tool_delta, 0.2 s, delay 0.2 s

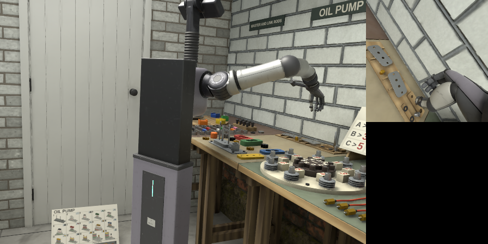R 677 154 1590, 0 100 0, 85 0 53, 21, tips 13 22 104, 18 57 106, 3 56 105, -10 57 102. Base. Camera 1203, 1 16 99, 100 -6 0

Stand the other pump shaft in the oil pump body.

R465523516500500500501t500500500i500500500m500501500r500500500 B500500500
